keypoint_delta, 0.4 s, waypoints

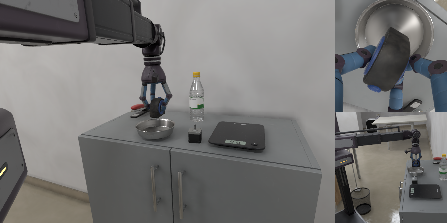R -53 178 718, 0 100 0, -92 0 39, 22, tips 0 -28 147, 6 13 141, -5 13 141. Camera 288, -1 27 96, 100 5 0

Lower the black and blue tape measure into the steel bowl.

R487500501485501506512500494t500537479i479478479m520478479
